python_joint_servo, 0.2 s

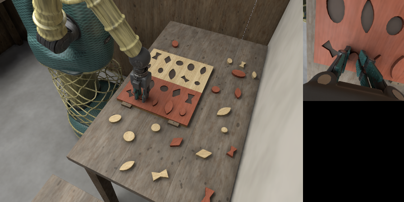R joints 159 9 4 131 -22 -29 108, 546 -227 37, 0 0 -100, 100 3 0, 27. Torso joints 476. Base. Camera 906 -813 852, -29 55 -78, 88 47 0
arm.servo_j([2.771, 0.162, 0.078, 2.293, -0.378, -0.515, 1.887])
arm.gripper.move(0.027)
torso.move(0.476)
base.move(0.000, 0.000, 0.000)

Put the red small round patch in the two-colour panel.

arm.servo_j([2.772, 0.165, 0.080, 2.293, -0.379, -0.518, 1.880])
arm.gripper.move(0.037)
